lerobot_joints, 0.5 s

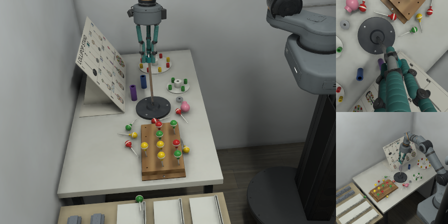R joints 42 -43 52 57 -12 83 151, 666 -46 247, 4 19 -98, -4 98 19, 25. Torso joints 849. Base. Camera 512 1086 906, 6 -77 -63, -100 -4 -4
{"j1.pos": 42.2, "j2.pos": -42.5, "j3.pos": 51.8, "j4.pos": 56.6, "j5.pos": -11.9, "j6.pos": 82.7, "j7.pos": 150.6, "grip.pos": 20, "t1.pos": 849.4, "forward.pos": 0.0, "left.pos": 0.0, "turn_left.pos": 0.0}

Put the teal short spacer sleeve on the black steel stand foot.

{"j1.pos": 44.1, "j2.pos": -42.4, "j3.pos": 58.6, "j4.pos": 57.5, "j5.pos": -4.6, "j6.pos": 75.9, "j7.pos": 148.0, "grip.pos": 17, "t1.pos": 849.1, "forward.pos": 0.0, "left.pos": 0.0, "turn_left.pos": 0.0}
